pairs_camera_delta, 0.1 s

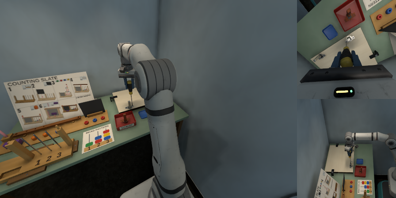R -125 -82 666, 1 82 57, -100 -1 2, 31. Base. Camera 515, 0 -82 -58

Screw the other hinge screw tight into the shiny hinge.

position x=-1 y=+3 z=+3 rotation rx=+0.5 ry=+24.5 rz=+17.3 grip=-31 | base forward=+0 left=+0 turn_left=+0.0
